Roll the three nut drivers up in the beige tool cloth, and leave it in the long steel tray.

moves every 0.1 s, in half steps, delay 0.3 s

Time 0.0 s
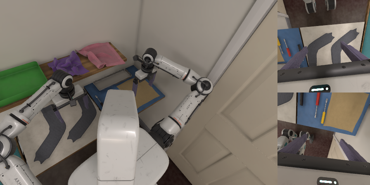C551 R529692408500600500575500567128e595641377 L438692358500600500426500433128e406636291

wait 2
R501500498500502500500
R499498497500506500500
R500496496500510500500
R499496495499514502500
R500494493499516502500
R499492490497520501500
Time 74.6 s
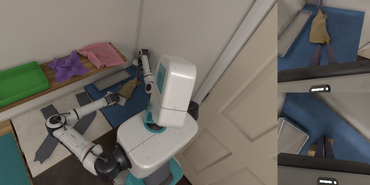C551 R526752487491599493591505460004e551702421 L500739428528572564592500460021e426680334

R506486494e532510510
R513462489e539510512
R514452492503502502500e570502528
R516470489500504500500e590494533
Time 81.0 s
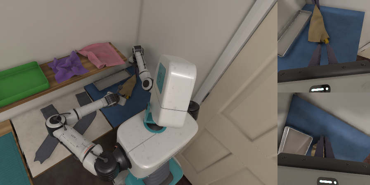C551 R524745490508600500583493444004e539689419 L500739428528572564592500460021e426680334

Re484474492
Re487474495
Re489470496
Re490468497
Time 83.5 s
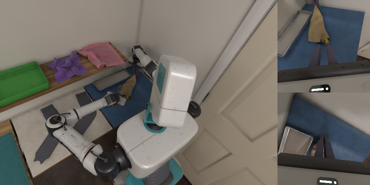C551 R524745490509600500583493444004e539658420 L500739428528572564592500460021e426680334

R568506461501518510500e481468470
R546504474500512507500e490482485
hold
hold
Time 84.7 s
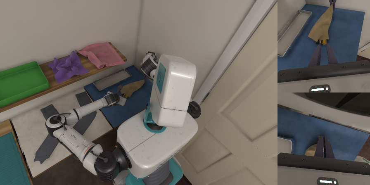C551 R546746475501600501568500427004e532643408 L500739428528572564592500460021e426680334

R529498471501514498500
R509500489
hold
hold
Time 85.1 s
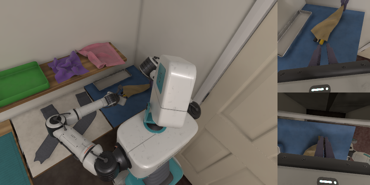C551 R556746464503600504555501416004e532637403 L500739427528572564592500460021e426680334

L499502502500504500517
L497510517496520502500
L492518533492536505534
L491516542494544506500
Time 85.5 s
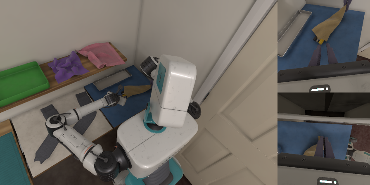C551 R556746464504600503555501416004e531637403 L500739428529572563591500459021e426680334

L491514542495544504500
L491516542494546506535
L491520542494550506500
L495514532495540504500
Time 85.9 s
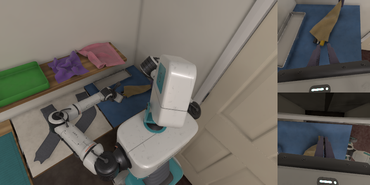C551 R556746464504600503555501416004e531638403 L498743435541576551578501437048e431677340

L498506515499520502500
hold
hold
hold
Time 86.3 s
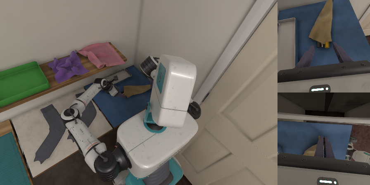C551 R556746464504600503555501416004e531637403 L497746442552579533554499416072e440683349

hold
L504512505
L508524510500500500497
L512530512
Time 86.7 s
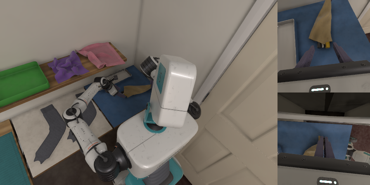C551 R556746464504600503555501416004e531638403 L497746442552579534554500416072e440683348

L510528511
L508516507
hold
hold
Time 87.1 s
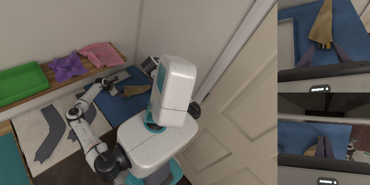C551 R556746464504600503555501416004e531638403 L499751444552579533554500416072e444687350

L498500499500498500473
hold
L500500500500500500500
L500502500
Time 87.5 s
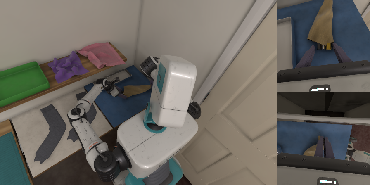C551 R556746464504600503555501416004e531638403 L499752445552579534554500416060e444687351

hold
hold
L497502498500500500495
L485500491
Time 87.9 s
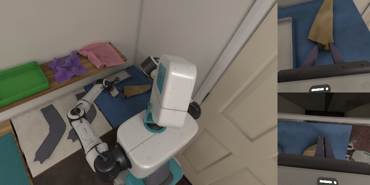C551 R556746464504600503555501416004e531638403 L499752445552579534555500416045e444687351

L468500479
L451500468
L440504460
L436506455
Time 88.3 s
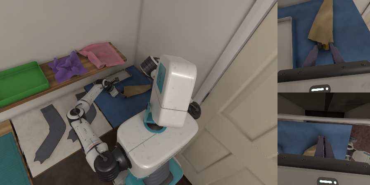C551 R556746464504600503555501416004e531638404 L496752443552578534555500416044e441687348

L434508454
L437506453497498501500
L439506450497496501500
L444508446497494501500
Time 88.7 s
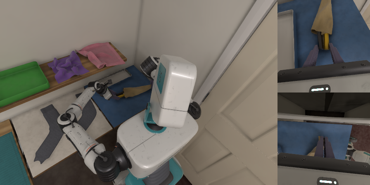C551 R556746464504600503555501416004e531638404 L485751435552578535555501416042e431687338

L446508442499494502500
L446508442499492502500
L450506444497492501500e470488440
L470506464
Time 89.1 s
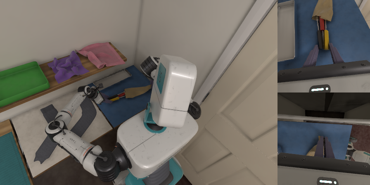C551 R556746464504600503555501416004e531638404 L471751423550578537558501419042e422686326

L489506487497498501500
hold
hold
L499506497497500501518
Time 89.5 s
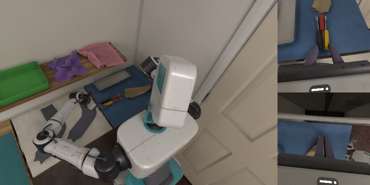C551 R556746464504600503555501416004e531638404 L464751416549578539562501421042e418685317

L501498498497500501515
L509470493
L523442493500500500507
L548448510503498499500
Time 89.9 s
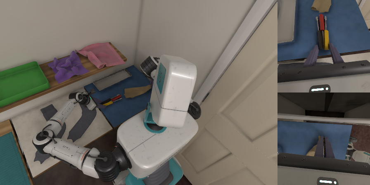C551 R556746464504600503555501416004e531638403 L464751416549578539562500422042e418684317

L568474527501496498491
L578492537502496497500
L580498538505494496491
L580500538505494496500
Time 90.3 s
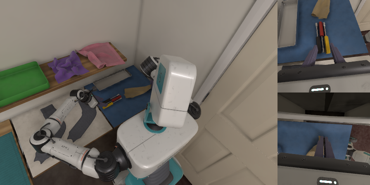C551 R556746464504600503555501416004e531638403 L471742416548578540563500422040e418680319

L581500539502494497491
L580500538502494497500e531490553
L573500534504494498500
L545500522
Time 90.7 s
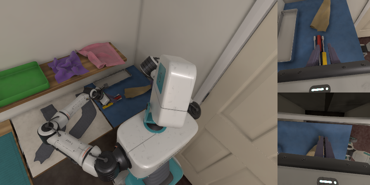C551 R556746464504600503555501416004e531638403 L491742426549576543567500425021e424680330

hold
L499500502501500498500
hold
hold
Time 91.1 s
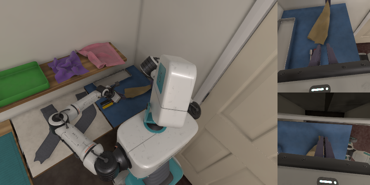C551 R556746464504600503555501416004e531638403 L501742431548575546569500427021e429679337

R503476488498502503500e510476492
R504454474497504505500e521450485
R504466474495504504500
R501494487495504504500
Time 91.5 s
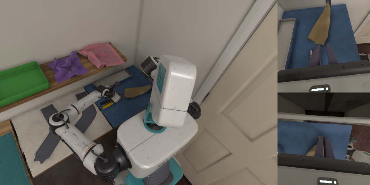C551 R557745463503600503554501416004e532636403 L501742431549574546568500427021e428679337

R497522505
R491538518500500500500 L500500500
R485540528503496495500
R479532534504496493500
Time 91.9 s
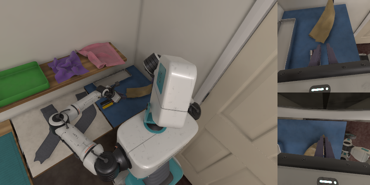C551 R557741460500600500552500415004e535632403 L501742431549574546568500427021e428679337

R478524536505496496500
R479522534504496498500
R479520534
R479518532500500500522
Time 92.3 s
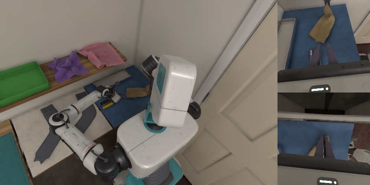C551 R553749467503600502554500416004e532640406 L501742431549574546568500427021e428679337

R487510518
R497496505
R502470497
R504450489e502462480
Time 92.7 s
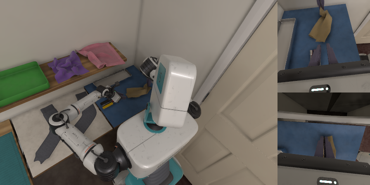C551 R549753473504600502555500416004e532646409 L501742431549574546568500427021e428679337

R513454463497500505495
R519470444493500508500
R515486460494500506500
R504496486
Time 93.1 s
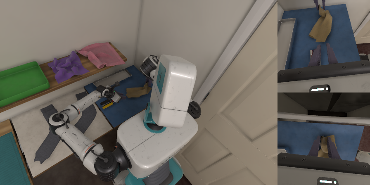C551 R550746472503600503555501416026e533639406 L501742431549574546568500427021e428679337

R501500498
hold
hold
hold
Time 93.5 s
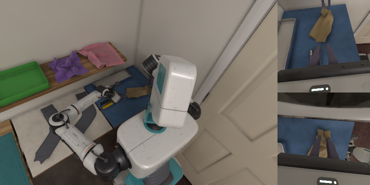C551 R552743465500600500555500416021e533635404 L501742431549574546568500427021e428679337

hold
hold
hold
R502498501
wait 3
R487472506500500500511
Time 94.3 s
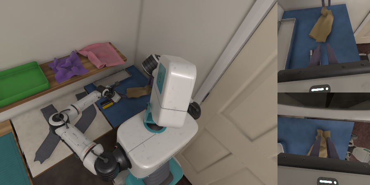C551 R553743465500600500555500416021e533635404 L501742431549574546568500427021e428679337

R481446505e502474480
R499458474498504503500e515456479
R524488444496508507500e523452481
R524502456495506504487e516470489
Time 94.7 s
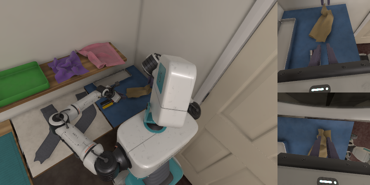C551 R550737466500600500555500416021e533633402 L501742431549574546568500427021e428679337

R508500484
hold
R500500500
hold
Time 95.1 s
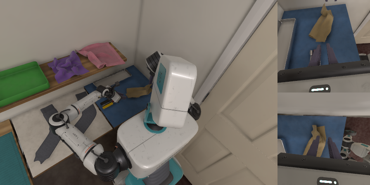C551 R554735457497600497552499414032e537626399 L501742431549574546568500427021e428679337

hold
hold
hold
hold
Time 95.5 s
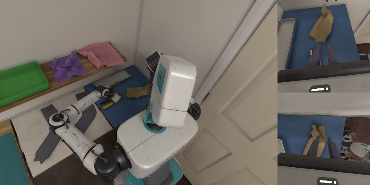C551 R554735457497600497552499414032e536626399 L501742431549574546568500427021e428679337

hold
R514534508506482494500
R527568516509466489500
R523578521508470491500e500534535
R509570520506482494500e503534534
